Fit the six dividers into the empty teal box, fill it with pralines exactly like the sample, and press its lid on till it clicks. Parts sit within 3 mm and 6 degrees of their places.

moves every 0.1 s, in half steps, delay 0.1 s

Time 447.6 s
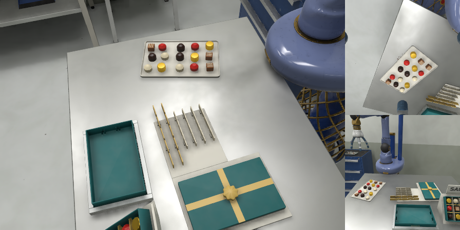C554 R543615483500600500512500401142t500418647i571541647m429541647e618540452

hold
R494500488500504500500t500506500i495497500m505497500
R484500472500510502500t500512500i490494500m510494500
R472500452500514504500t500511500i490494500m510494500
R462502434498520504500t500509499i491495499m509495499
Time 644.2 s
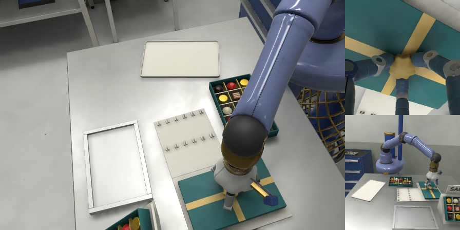C554 R527679320500600500402500478028t500478645i519511646m480511646e565589387

R504466518502484500500
R508476534500472500500
R514484552500460500500
R518490568500452500500
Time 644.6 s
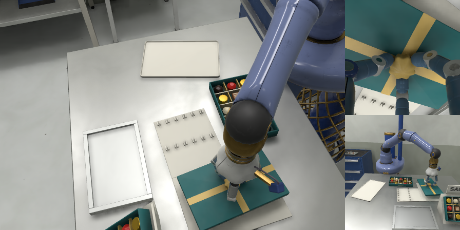C554 R528672324500600500406500467028t500478645i519511646m480511646e566582391

R518494578500450500500
R520498584502452500500
R520498586502450500500
R520498586502450498500
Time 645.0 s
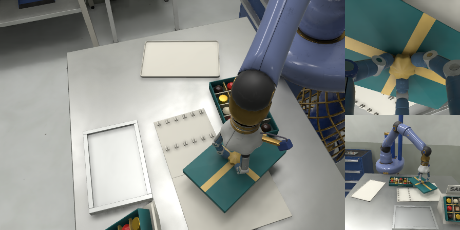C554 R532670340499600500423499436028t500478645i519511646m480511646e567568403

R520500586502450498500
R522500586502452498500
R520500586502452498500
R520500586502450500500
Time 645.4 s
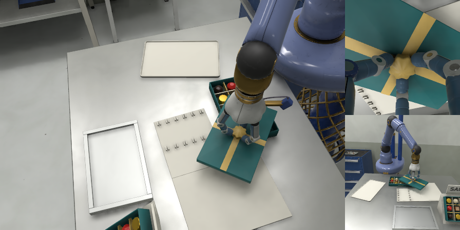C554 R536670358499600499453499412028t500478645i519511646m480511646e569559416

R520500584502450500500
R520498580502452498500
R516498570502452498500
R512502554502456498500
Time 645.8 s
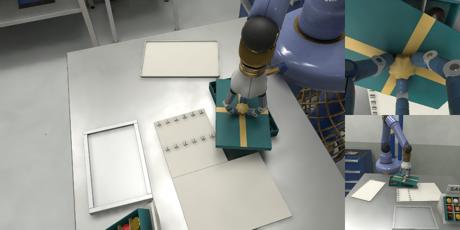C554 R540670377499600500488499401028t500478645i519511646m480511646e573552428

R508508536502466498500
R504508520502480500500
hold
R500500502500498500500
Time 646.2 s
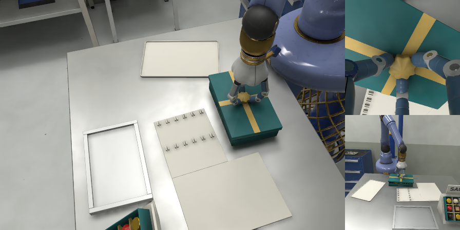C554 R542672385500600500514500401028t500478645i519511646m480511646e574550433

hold
R500498500i468484479
R500502500
R500508500498500500500
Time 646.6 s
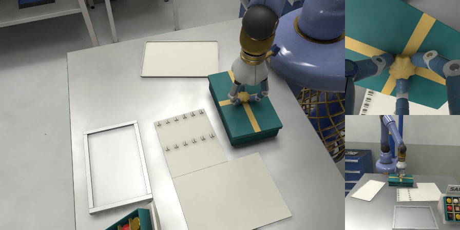C554 R542672386500600500515500401028t500478645i519511646m480511646e574550433

R500510500
R500510500
R500510500
R500512500
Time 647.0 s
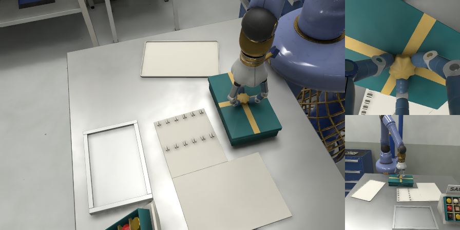C554 R542674386500600499515499401028t500478645i519511646m480511646e573550432

R500512500
R500512500
R500510500
R500506500
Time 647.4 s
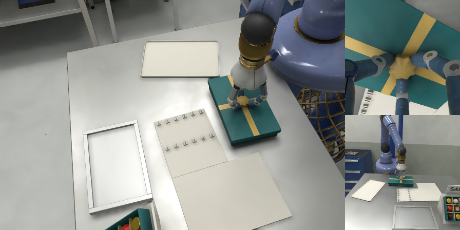C554 R542676386500600499515499401028t500478645i519511646m480511646e571552431

R500504500m531484479
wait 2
R500508500
R500514500
R500516500
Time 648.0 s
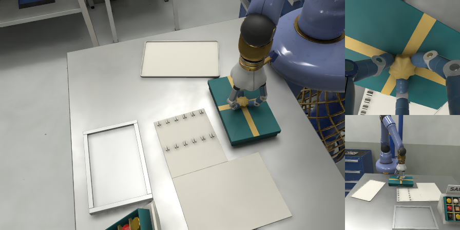C554 R542677386500600499515499401028t500478645i519511645m480511646e571552431

R500516500i469482479m530483479
R500518500
R500516500
R500510500
R500504500
R500498502
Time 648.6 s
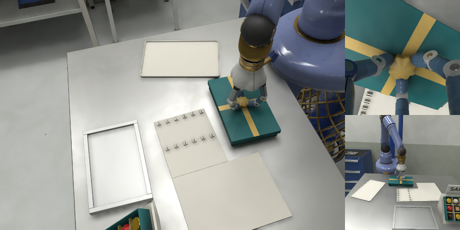C554 R542677386500600499515499401028t500478645i519510645m480511645e571552431

R500496502
R500498500
R500502500
hold
hold
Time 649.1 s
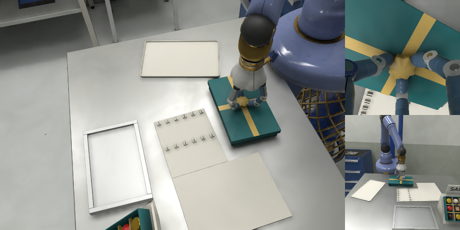C554 R542677386500600499515499401029t500478645i519511646m480511646e571552431

Rt500513495i483490492m517491492
Rt500499500i499500500m501500500
Ri501500500m499500500
Rt500499500i501501500m499501500
Rt500499500i501501500m499501500
Rt500498500i502501500m498501500
R500502500t500493500i507504500m494504500
Rt500490501i509506501m493505501
Rt500490501i509506501m493505501
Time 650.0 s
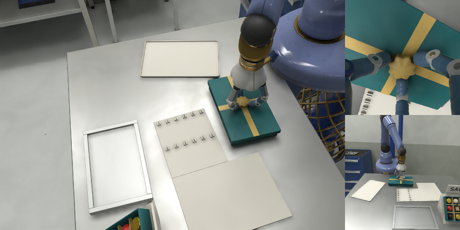C554 R542677386500600499515499401038t500472645i523513645m476513646e571552431

Rt500492501i508505501m494504501
Rt500494501i506504501m495503501
Rt500499500i501501500m500500501
R500500500t500510498i488493497m513493496
